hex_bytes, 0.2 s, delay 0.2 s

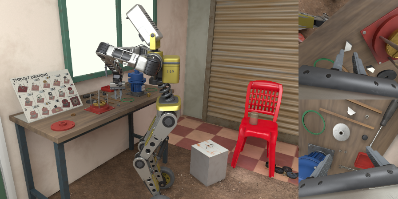R -307 412 1948, 0 100 0, -100 0 9, 94. L -231 526 1685, -1 100 8, -99 0 -12, 24. Base. Camera 591, 0 31 95, 100 0 0

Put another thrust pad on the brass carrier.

80080080080080080024D800800800800800800C8A800800800
